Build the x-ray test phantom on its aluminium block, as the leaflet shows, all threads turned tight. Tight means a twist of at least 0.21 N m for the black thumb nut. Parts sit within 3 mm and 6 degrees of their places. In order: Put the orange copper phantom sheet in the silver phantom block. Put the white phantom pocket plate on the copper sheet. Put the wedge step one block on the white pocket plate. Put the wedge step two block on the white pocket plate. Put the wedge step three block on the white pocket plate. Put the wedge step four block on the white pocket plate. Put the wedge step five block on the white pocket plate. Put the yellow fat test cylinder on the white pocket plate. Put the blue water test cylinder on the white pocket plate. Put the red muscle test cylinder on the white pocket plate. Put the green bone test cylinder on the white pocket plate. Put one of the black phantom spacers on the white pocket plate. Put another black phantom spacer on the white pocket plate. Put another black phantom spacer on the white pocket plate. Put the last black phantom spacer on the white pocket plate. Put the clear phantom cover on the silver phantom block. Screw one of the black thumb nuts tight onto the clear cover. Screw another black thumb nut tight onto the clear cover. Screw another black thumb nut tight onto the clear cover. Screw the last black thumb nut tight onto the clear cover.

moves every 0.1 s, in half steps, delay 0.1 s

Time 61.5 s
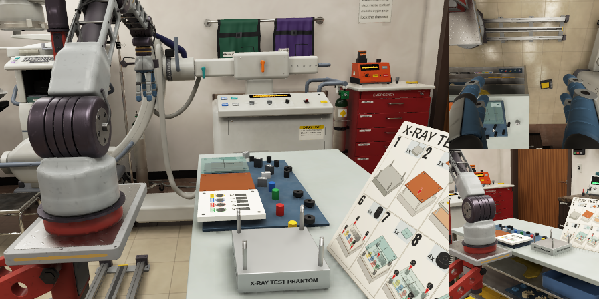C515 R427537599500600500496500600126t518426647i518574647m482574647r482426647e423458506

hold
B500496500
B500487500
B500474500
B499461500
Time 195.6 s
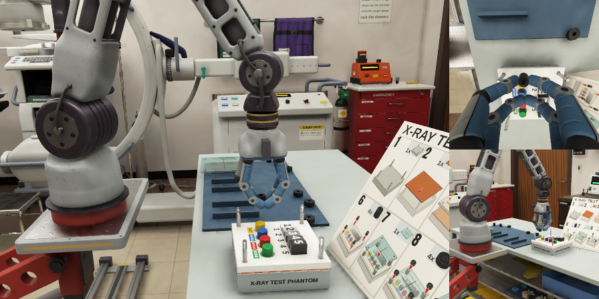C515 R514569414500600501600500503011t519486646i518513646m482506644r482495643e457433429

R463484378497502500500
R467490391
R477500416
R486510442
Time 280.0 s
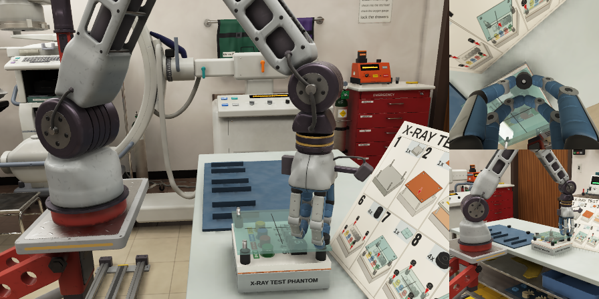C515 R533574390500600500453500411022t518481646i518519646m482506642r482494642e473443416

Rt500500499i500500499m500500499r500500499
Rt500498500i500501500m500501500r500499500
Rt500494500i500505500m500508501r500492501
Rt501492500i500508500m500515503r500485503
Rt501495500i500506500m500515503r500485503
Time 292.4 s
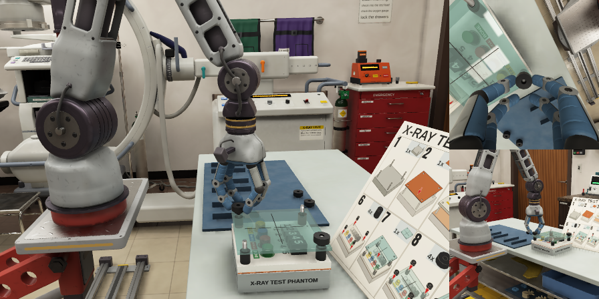C515 R505573424500600500413500550023t519481648i518519648m482515647r482484647e454431433

R501502498500522500500t500511496i500489495m500491496r500510496
R508502493500568500500t500515495i500483493m500486494r500514494
R511500488502606501500r500512495
R509500484502622501500i500483494
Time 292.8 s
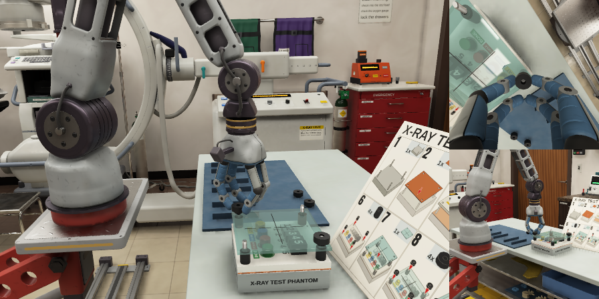C515 R506573423500600500425500566021t519481647i518518646m482507643r482493643e454432433

R506500482500624500500
R501500481499624502500
R499500482499624502500
R493500482500624500500
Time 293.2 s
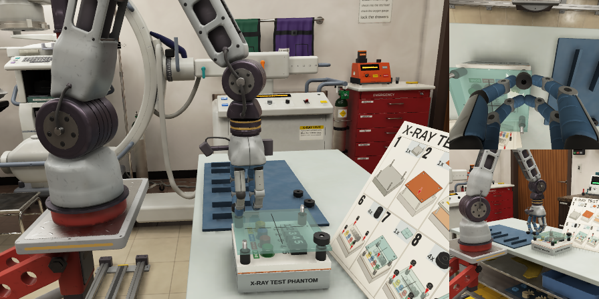C515 R507573420500600500502500600021t519482647i518518647m482506643r482494643e456432431

R489500484500624500500
R485500486500624500500
R484500488500624500500
R483500493500624500500
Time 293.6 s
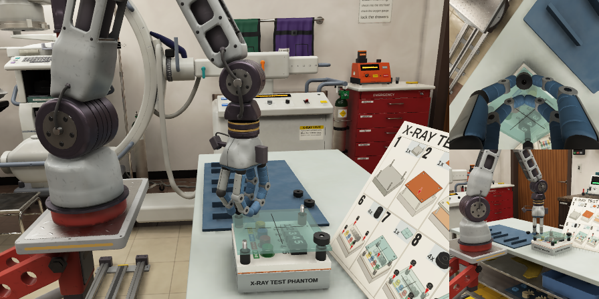C515 R506573416500600500578500563021t519482647i518519647m482506643r482494643e455432430

R481500499500624500500
R480500500500624500500
R482500504500624500500
R483500510502624501500
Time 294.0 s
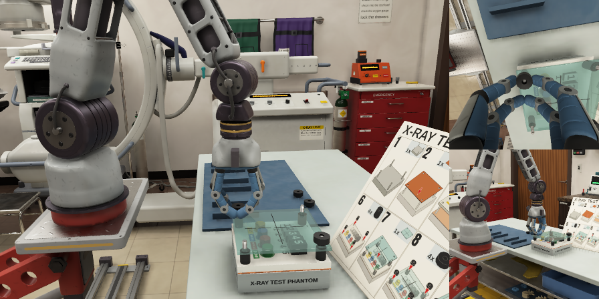C515 R502573415500600500598500480021t519482647i518519647m482506643r482494643e453431430

R485500514502624501500
R486500515500624500500
R491500516499624502500
R494500518500624500500
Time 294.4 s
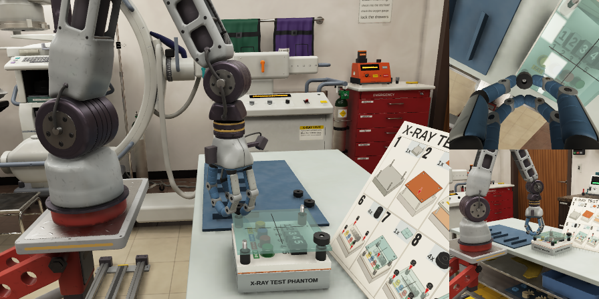C515 R499573418500600500547500412021t519482647i518519647m482506643r482494643e451430431

R499500519502624501500
R503500520502624501500
R507502518502624501500
R511500516500626500500
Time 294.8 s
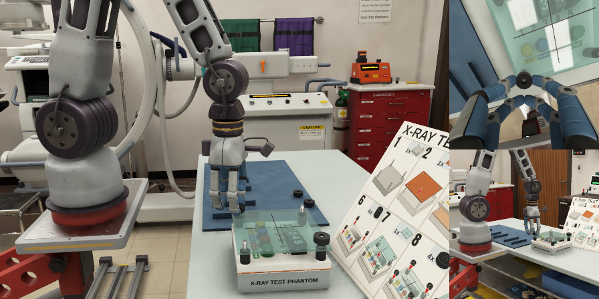C515 R499573422500600501463501407021t519482647i518519647m482506643r482494643e450430433

R513500512499626502500t500507497i500490496m500496498r500504498
R516502509499624502500t500501500i500499500m500499500r500501500
R514502505500602500500t500500499i500501500m500501500r500499500
R508500503500556500500t500500499
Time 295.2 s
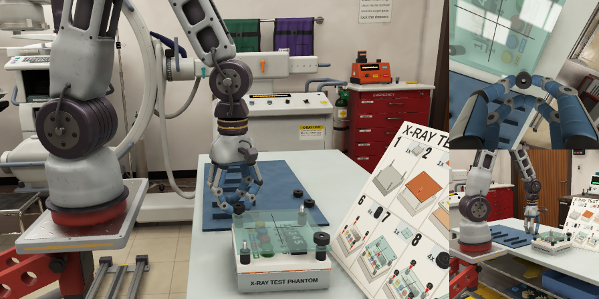C515 R502574424500600500405500469022t519481647i518519647m482507643r482494643e452431433

R503500500500518500500i500502500m500501500r500499500
Rt501500500m500501500r500499500
Rt500497500i500505500m500504500r500496500
Rt500493500i500507500m500513502r500486502
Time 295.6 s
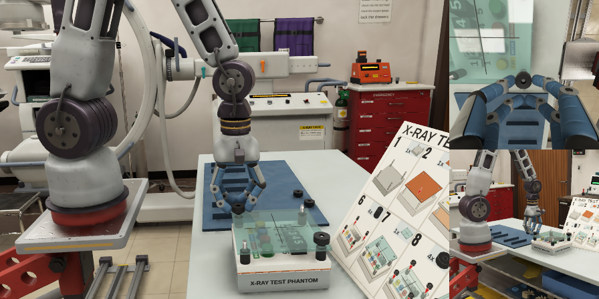C515 R503574424500600500400500494025t519479647i518521647m482508644r482492644e453431433

Rt499492500m500515503r500484503
R498500499500494500500t499496499m500513502r500487502
R493500500500456500500t499500500i500500499m500508501r500492501
R485500496500410500500t500502500
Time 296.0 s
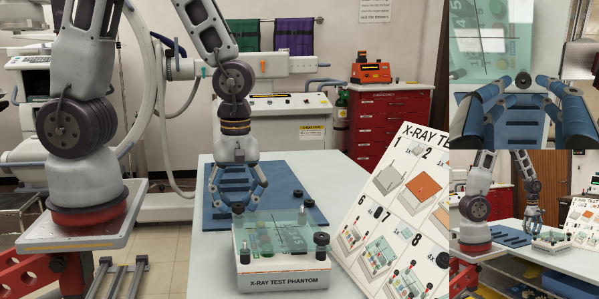C515 R503574424500600500400500492039t518472647i518527647m482522646r482478646e453431433

R483500493500382500500
R487500488500374500500
R489500484500374500500
R490500483500374500500
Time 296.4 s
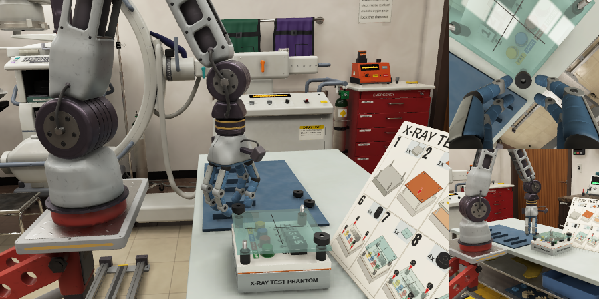C515 R500574423500600500431500428036t518474647i518526646m482526646r482474646e451430433

R496500482500374500500
R499500482500374500500
R504500481500374500500
R507500483501374498500
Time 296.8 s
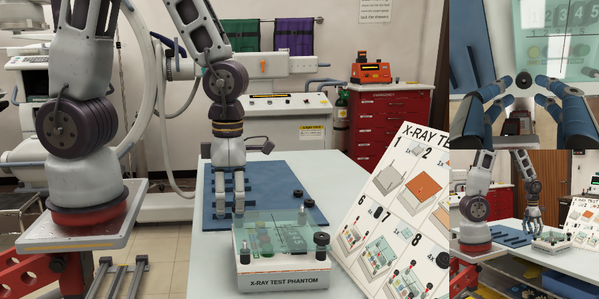C515 R498574419500600500513500401036t518474647i518526646m482526646r482474646e450430432

R512500484500374500500
R514500488498374499500
R517500490498372499500
R518500496500374500500
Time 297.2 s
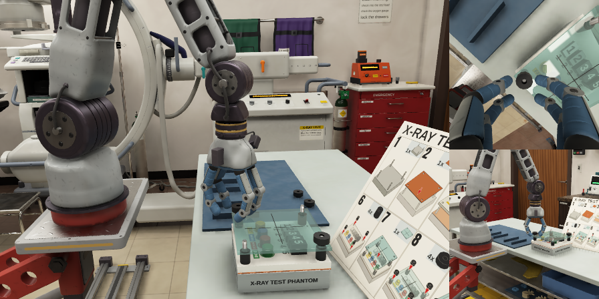C515 R501574416500600500585500448036t518474647i518526646m482526646r482474646e452431430

R520500500500374500500
R519500504500374500500
R517500507500374500500
R514500511500374500500
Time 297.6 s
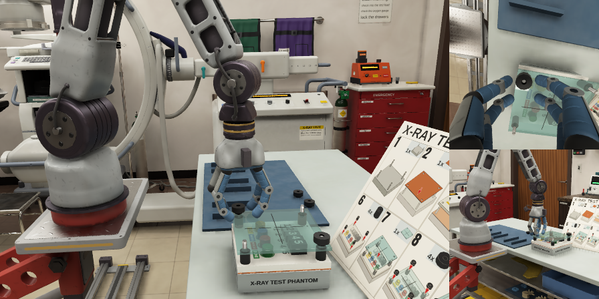C515 R504574416500600500594500534036t518474647i518526646m482526646r482474646e454432430

R512500514500374500500
R510500517500374500500
R506500519500374500500
R500500520501374498500
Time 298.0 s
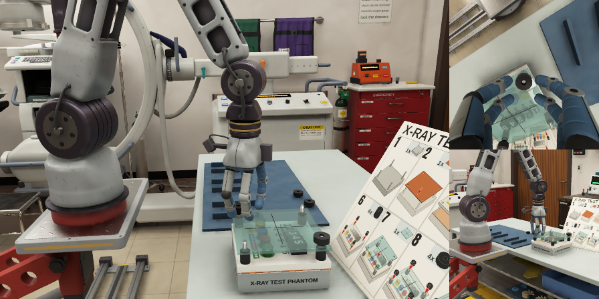C515 R507574418500600500533500594036t518474647i518526646m482526646r482474646e456432431

R496500519501374498500
R493500517498374499500t500501500r500501500
R489500514498374499500t500505500i500496500m500496500r500504500
R486500512500380500500t500508500i500493500m500493500r500507500
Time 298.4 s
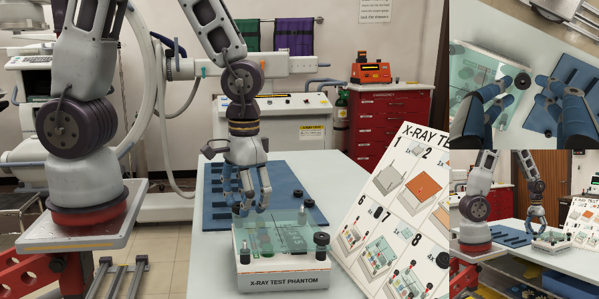C515 R507574422500600500447500585036t518474647i518526646m482526646r482474646e455432432

R490500507500418500500t500510500i500490500m500490500r500510500
Rt500505500i500489500m500489500r500511500
R499500502500494500500t500503498i500499499m500499499r500502499
Rt500507496i500493496m500496497r500504497
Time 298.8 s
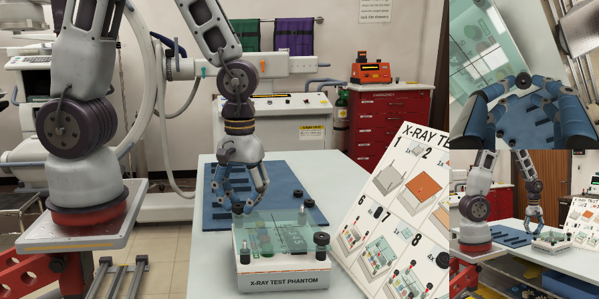C515 R505574424500600500409500541023t519480648i518519647m482516646r482484646e454431433

R502500501500506500500t500512495i500488494m500491495r500509495
R507500498500544500500i500487495
R510500493502592501500t500513496i500486495m500492497r500508497
R512500487502620501500m500496499r500504499
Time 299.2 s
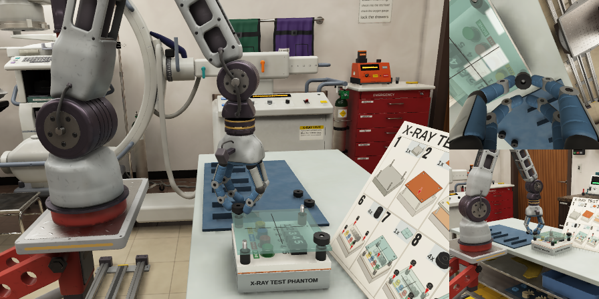C515 R505574424500600500414500551021t519481646i518518645m482508642r482492642e454431433

R509498484500628500500
R506500482500628500500
R501500481500628500500
R497500480502628501500
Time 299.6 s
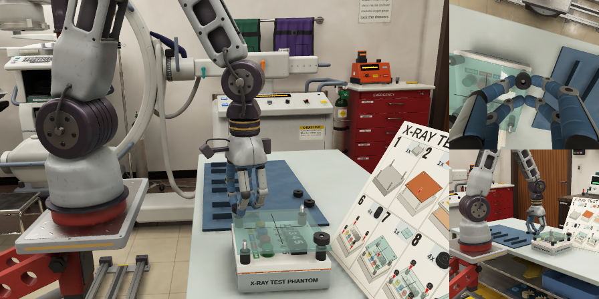C515 R507574421500600500482500598021t519481647i518518645m482507642r482493642e456432432

R494500481502628501500
R490500483500630503500
R485500486499628502500
R483500490500628500500
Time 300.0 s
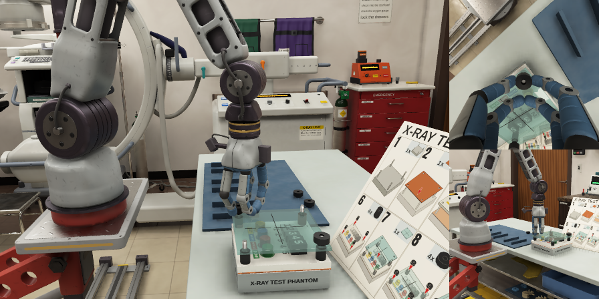C515 R506574417500600501566500576021t519481646i518518646m482507642r482493642e456432430

R480500493500626500500
R480500497500626500500
R480500503500626500500
R481500506502626501500
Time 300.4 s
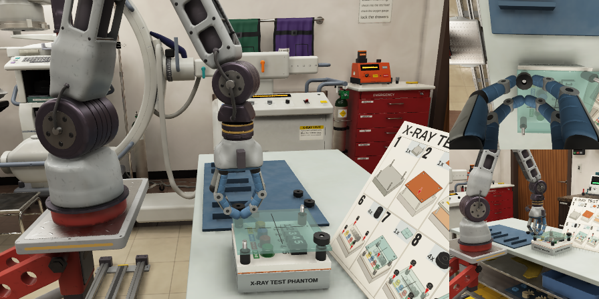C515 R503574415500600500600500496021t519482646i518519646m482507642r482493642e453431430

R483500510502626501500
R485500514500626500500t500510496i500484494
R488500516500626500500
R491500518502626501500
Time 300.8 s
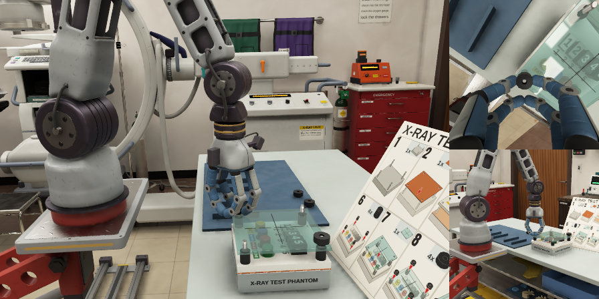C515 R499574417500600500560500420021t519482646i518519646m482507642r482493642e451431431

R496500519502626501500
R500500520500626503500
R504500518499626502500
R508500516500626500500
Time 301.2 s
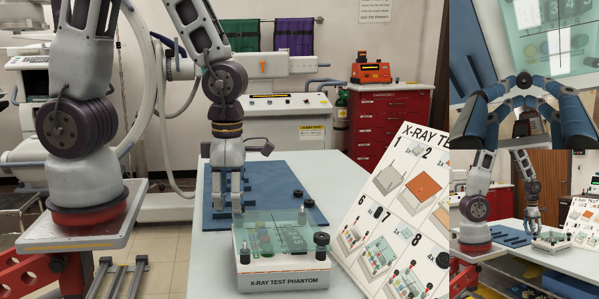C515 R499574421500600501475501403021t519482646i518519646m482507642r482493642e451430432

R511500516500626500500t500509497i500487496r500502499
R515500514502626501500t500504499i500496499m500499500r500501500
R516500509502622501500t500501500i500501500m500501500r500499500
R512500504500582500500t500500499i500501500
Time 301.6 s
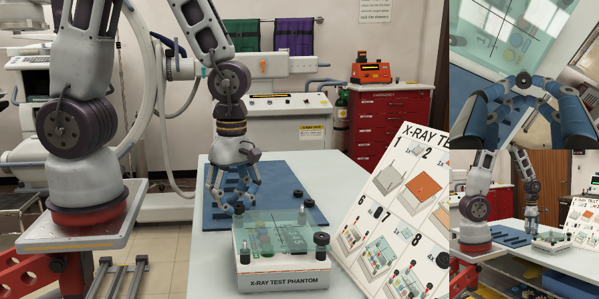C515 R501574424500600500409500458021t519481647i518519646m482507642r482493642e452431433

R504500501500536500500t500500499i500502500m500501500r500499500
Rt500500499m500501500r500499500
Rt500498500i500503500m500503500r500497500
Rt500495500i500507500m500510502r500490502
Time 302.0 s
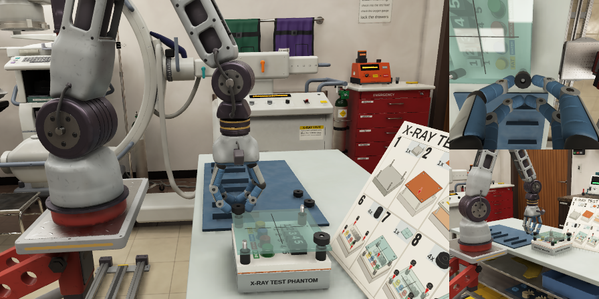C515 R502574424500600501400500494026t518479647i518520646m482508642r482492642e453431433

Rt500493500m500514503r500486503
Rt500496500m500513503r500487503
R498500499500484500500t500499500i500501500m500509502r500491502
R492500497500440500500t500501500i500500501m500505502r500494502
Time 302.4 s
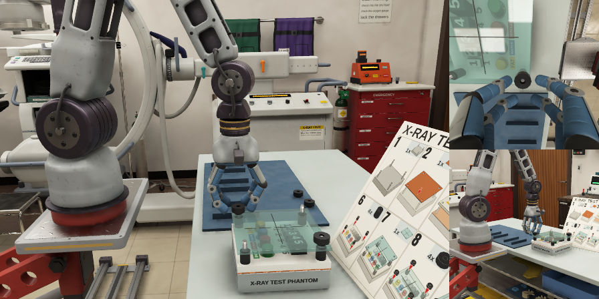C515 R502574424500600501400500494038t518472647i518527646m482521645r482480645e453431433

R486500495500398500500m500503501
R484500491498378499500
R487500488498376499500m500501500
R489500484499376502500
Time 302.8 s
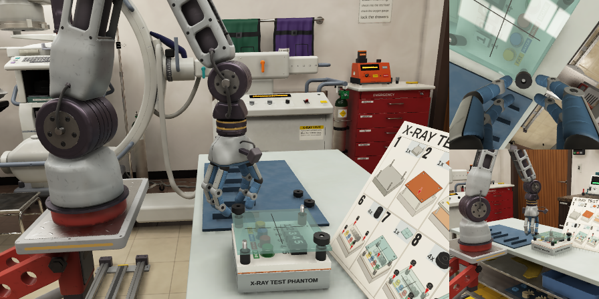C515 R500574423500600500421500439038t518473647i518527647m482526646r482474647e451431433

R493500482499374502500
R497500480500374500500
R501500481500374500500
R506500482500374500500
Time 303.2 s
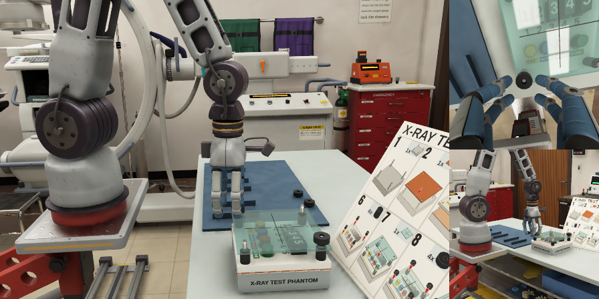C515 R498574420500600500498500400037t518473647i518527647m482526646r482474647e451430432

R509500484500374500500
R511500486500374500500
R514500488500374500500
R519500491500374500500
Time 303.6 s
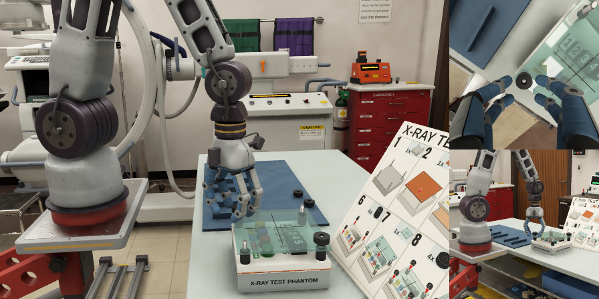C515 R500574417500600500576500435037t518473647i518527647m482526646r482474647e452431431

R520500497498374499500
R519500501498374499500
R516500505499374502500
R517500507499374502500
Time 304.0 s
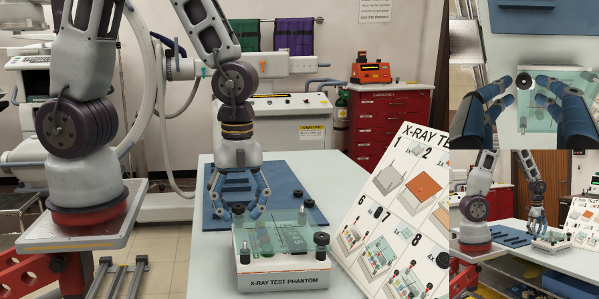C515 R504574416501600499598499518037t518473647i518527647m482526646r482474647e454432430

R513500512500374500500
R512500514500374500500
R510500517500374500500
R504500518500374500500
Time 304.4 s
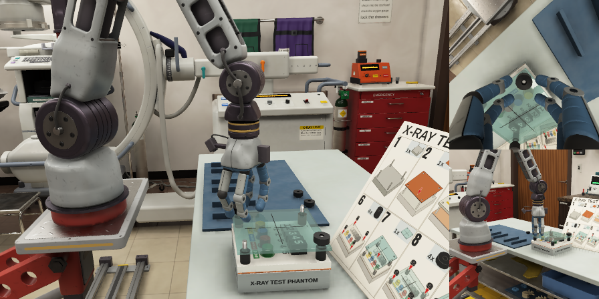C515 R507574418500600500547500588037t518473647i518527647m482526646r482474647e456432431

R499500519500376500500
R496500519499376502500
R493500517499374502500t500502500i500497500m500498500r500503500
R489500514500374500500t500506500i500494500m500494500r500506500
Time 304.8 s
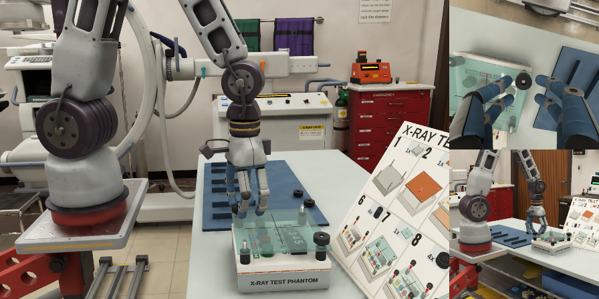C515 R507574421500600500462500592037t518473647i518527647m482526646r482474647e456432432

R487500510500390500500t500509500i500491500m500491500r500509500
R491500506500434500500t500510500i500489500m500489500r500511500
R496500502500476500500t500505500i500494500m500495500r500506500
R500500500500496500500t500499500i500499500m500495500r500506500
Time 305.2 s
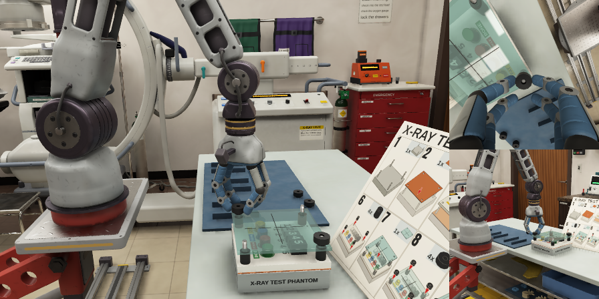C515 R505574424500600499410500544023t519480647i518520647m482518647r482482647e454431433

Rt500505498i500493497m500497498r500504498
R503502500500514500500t500510496i500487495m500491496r500509496
R508500496500560500500t500514495i500481493m500486494r500514494
R513500490500602500500t500514495i500481493m500488495r500512495
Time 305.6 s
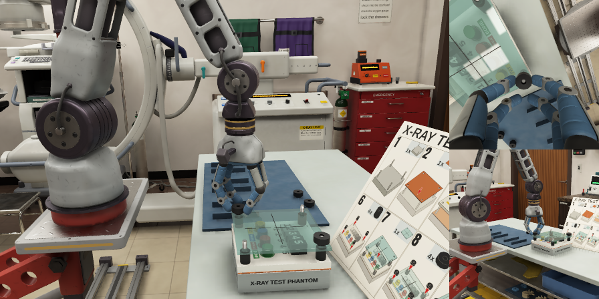C515 R505574424500600499411500545022t519481647i518519647m482512645r482490645e455432433

R511500486500622500500
R509500484500624500500
R506500482500626500500
R501500481500626500500
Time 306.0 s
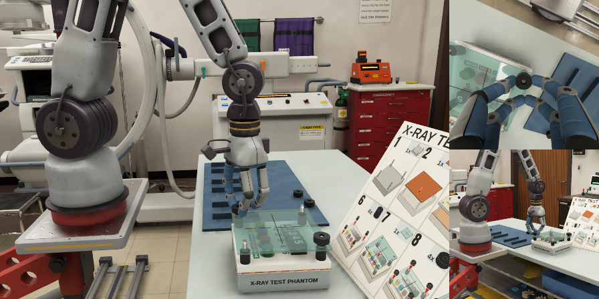C515 R507574421500600499468500595020t518482647i518518647m482507643r482495643e456432432

R497500480500626500500
R491500481500626500500
R489500484500626500500
R485500486500626500500
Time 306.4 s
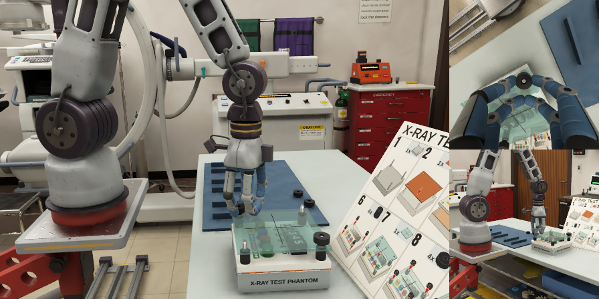C515 R507574417499600500554501584020t518482647i518518647m482507643r482495643e456432430

R483500490500626500500
R482500494500626500500
R481500499500626500500
R480500503500626500500
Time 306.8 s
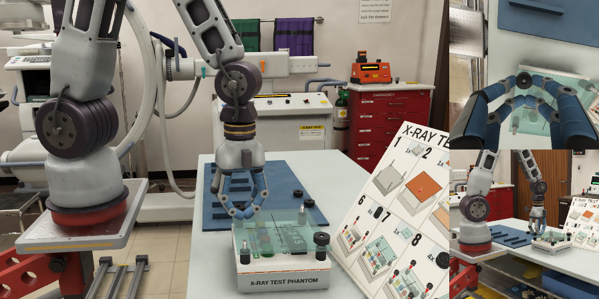C515 R504574415499600500599501511020t518482647i518519647m482507643r482495643e454432430

R482500507500624500500
R484500511500624500500
R486500515500626500500
R491500516500626500500
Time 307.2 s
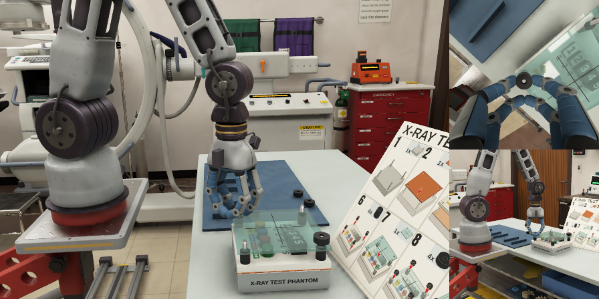C515 R500574416500600500579500439020t518482647i518519647m482507643r482495643e452431430

R494500518500624500500
R497500518500620500500
R501500518500620500500
R505500516502620501500
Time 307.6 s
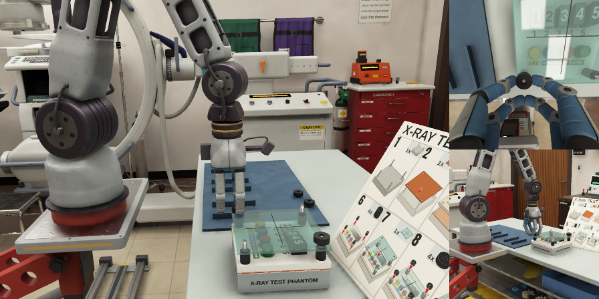C515 R499574420500600500493500400020t518482647i518518647m482507643r482495643e451430432

R508500516503620500500
R512500514500620500500t500511496i500484494m500495498r500505497
R514500511500622500500t500504499i500494498m500498499r500502499
R517500507500620500500t500499500i500501500m500501500r500499500
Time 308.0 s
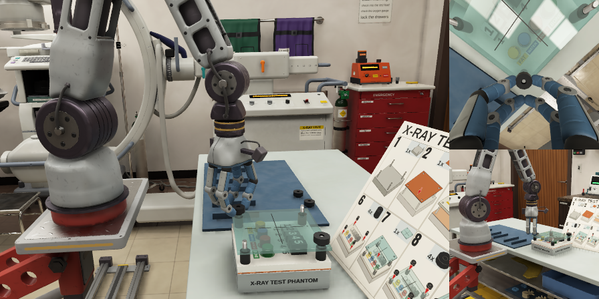C515 R500574423500600500421500439021t518482647i518518647m482507643r482495643e452431433

R512500504500582500500
R506502502500536500500i500501500m500501500r500499500
Rt500500499i500501500m500501500r500499500
Rt500498500i500503500m500503500r500498500
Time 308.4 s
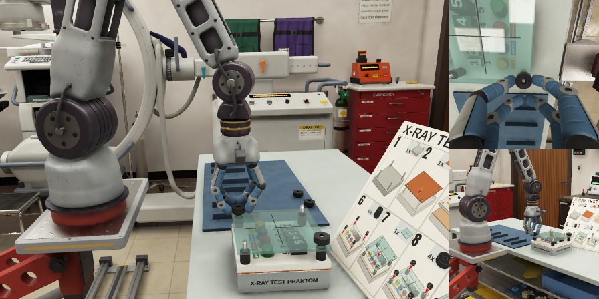C515 R503574424500600500400500493024t518480647i518520647m482508643r482493643e453431433

Rt500494499i500506499m500509501r500491501
Rt500491499i500507499m500514502r500484502
Rt500495500i500504500m500513503r500485503
R498498499500486500500t500499500m500510502r500489502
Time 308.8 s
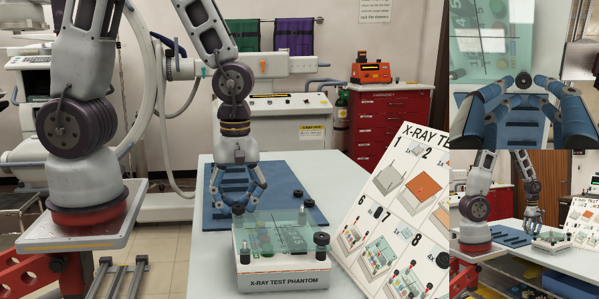C515 R503574424500600500400500493035t518474646i518525647m482516644r482485644e453431433

R492498497500444500500
R486498495500404500500t500501500
R483500493500386500500
R486498489500384500500r500499500
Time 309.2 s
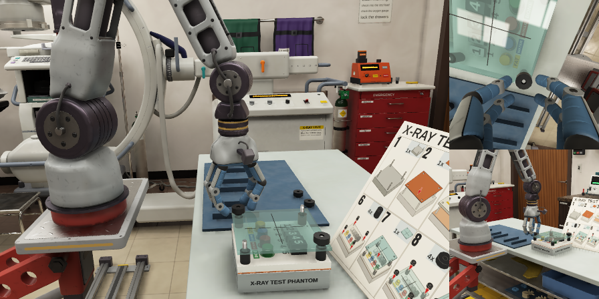C515 R501574424500600500409500459038t518473646i518527647m482525646r482475646e452431433

R488498486500382500500
R492498484500382500500
R495500484500382500500
R499500482498382499500
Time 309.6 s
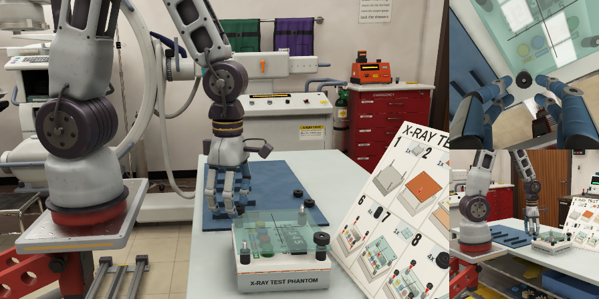C515 R499574421500600501469501405038t518473646i518527647m482526646r482474646e450430432

R503500482498382499500
R507500483500382500500
R509500484499382502500
R512500487500382500500
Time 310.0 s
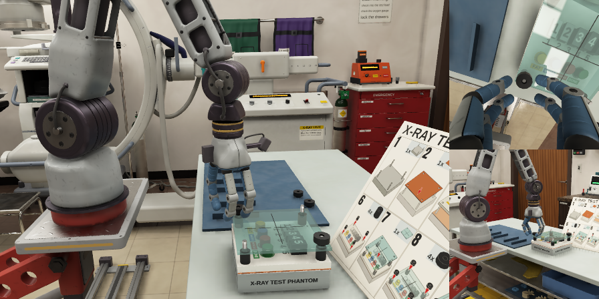C515 R499574418500600501549500413038t518473646i518527647m482526646r482474646e451430431

R514500491500382500500
R518500493500384500500
R517500497498384499500
R517500500498382499500
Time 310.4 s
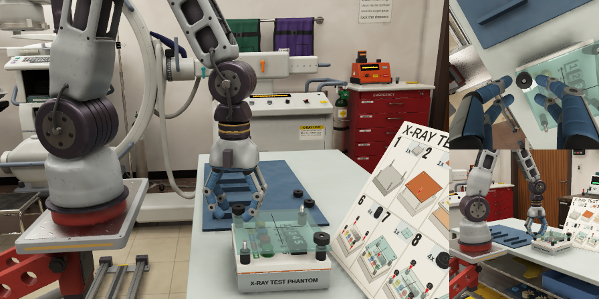C515 R502574416500600500597500478038t518473646i518527647m482526646r482474646e453431430

R516500505500382500500
R517500507500382500500
R514500511500382500500
R512500514500382500500
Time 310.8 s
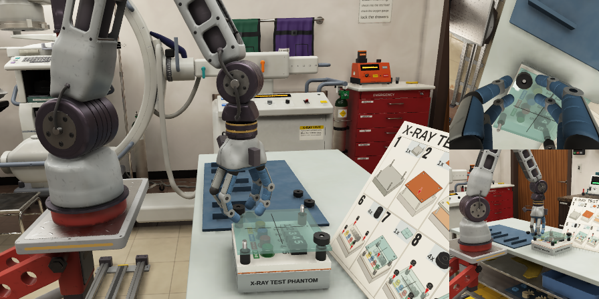C515 R505574416500600500582500557038t518473646i518527647m482526646r482474646e455432430

R508500516500384500500
R504500518500384500500
R501500518500382500500
R497500518500382500500
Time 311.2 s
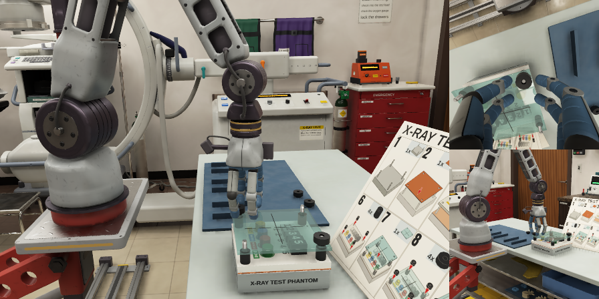C515 R507574419500600500524500597038t518473646i518527647m482526646r482474646e456432431

R495500516500382500500
R492500514501396498500
R495500506501438498500
hold
